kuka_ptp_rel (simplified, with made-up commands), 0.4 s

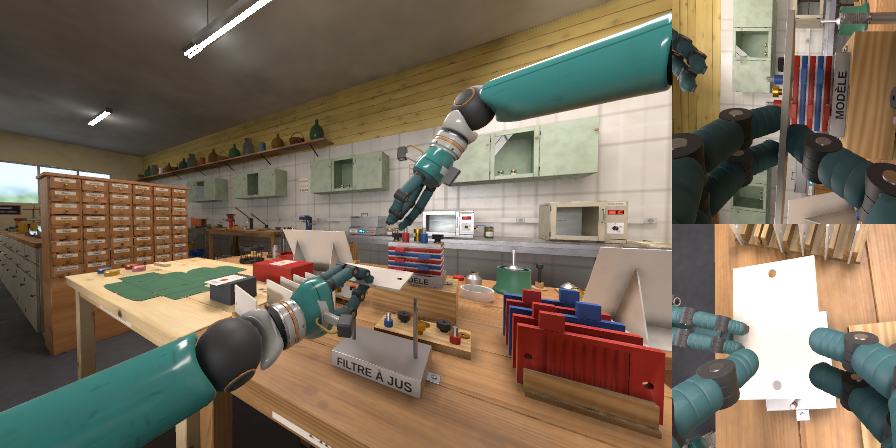R joints 103 50 -74 58 119 -71 61, 649 -114 291, 19 52 -83, 85 -51 -13, 29, tips 0 -24 145, 12 22 147, -12 22 147. L joints 44 24 -38 88 0 1 35, 608 -42 173, 68 -71 14, 13 -7 -99, 0, tips 0 8 145, 12 -7 146, -12 -7 146. Torso joints 470. Base. Head 1 1. Camera 198 1 292, 100 1 -3, 1 -100 0

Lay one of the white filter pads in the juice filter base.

R: PTP_REL {A1 -0.02, A2 0.07, A3 0.02, A4 0.05, A5 0.02, A6 0.00, A7 -0.02}
R: GRIP(29.2)
L: PTP_REL {A1 -0.18, A2 -1.18, A3 0.35, A4 -0.62, A5 0.28, A6 -0.67, A7 0.26}
